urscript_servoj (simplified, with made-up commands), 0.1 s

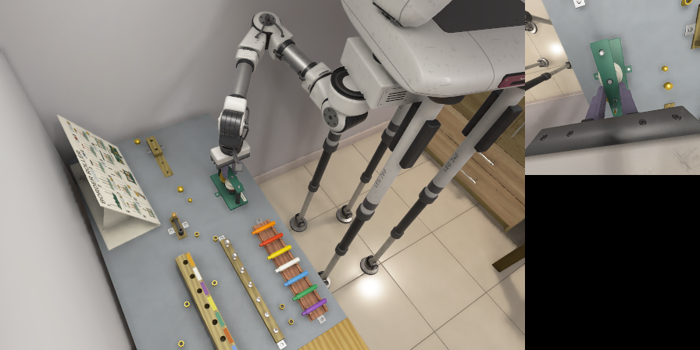R joints 71 100 -95 137 -86 79 -39, 571 -19 104, 0 0 -100, 97 24 0, 24. Torso joints 579. Base. Camera 761 652 1056, -25 -54 -81, -95 29 10
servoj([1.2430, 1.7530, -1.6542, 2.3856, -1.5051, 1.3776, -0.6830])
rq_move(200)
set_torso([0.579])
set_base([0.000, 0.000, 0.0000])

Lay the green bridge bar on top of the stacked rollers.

rq_move(165)
set_base([0.000, 0.000, -0.0001])
